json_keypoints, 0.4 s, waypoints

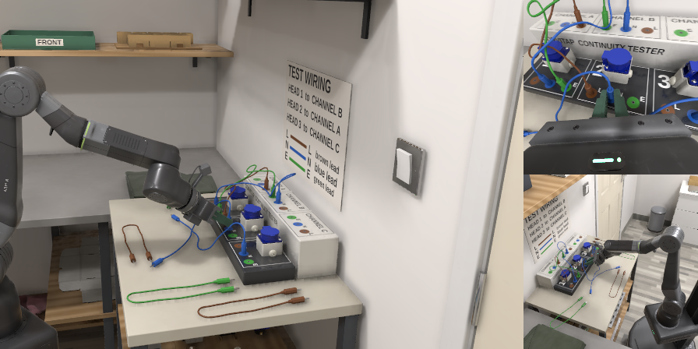R 527 -363 60, 78 -23 -59, -27 -96 1, 11. Base. Camera -481 -1269 636, 75 59 -31, 63 -78 4
{"arm": {"points": [434.2, -336.2, 131.0, 531.7, -348.2, 60.3, 523.2, -378.3, 60.6]}, "base": [0.0, 0.0, 0.000]}

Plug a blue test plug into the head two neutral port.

{"arm": {"points": [435.6, -336.0, 117.4, 529.9, -352.7, 44.5, 524.4, -372.1, 44.6]}, "base": [-0.1, 0.1, 0.000]}
